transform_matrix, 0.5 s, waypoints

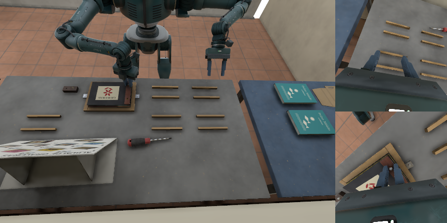R 461 -84 916, 0 0 -100, 37 93 0, 16. L 453 365 999, 70 1 -71, 1 -100 -1, 60. Base. Camera 1033 54 1583, -51 8 -85, 4 100 7
right matrix: -0.929 0.371 0.003 0.461 0.371 0.929 -0.005 -0.084 -0.004 -0.003 -1.000 0.916; gripper: 0.016
left matrix: 0.712 0.013 0.702 0.453 0.004 -1.000 0.015 0.365 0.702 -0.008 -0.712 0.999; gripper: 0.060
base: 0.000 0.000 0.000

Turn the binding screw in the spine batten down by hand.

right matrix: -0.736 -0.677 -0.002 0.461 -0.677 0.736 0.000 -0.085 0.002 0.002 -1.000 0.916
left matrix: 0.712 0.013 0.702 0.453 0.004 -1.000 0.015 0.365 0.703 -0.008 -0.712 0.999
